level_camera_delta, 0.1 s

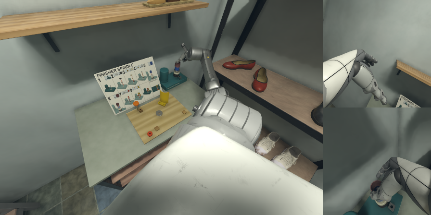R 140 471 893, -60 71 39, 56 2 83, 31, tips 13 18 134, 17 83 136, 7 48 80, -11 43 71. L -424 112 109, 8 43 90, 95 23 -20, 104, tips 9 10 133, 25 -112 135, 6 -113 135, -11 -113 131. Base. Head -53 50. Camera 673, 0 77 63, 100 0 0

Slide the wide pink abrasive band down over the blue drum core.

R500508500500500500488t501507500i500493500m500500500r500500499 L500500500500500500500 B500500500
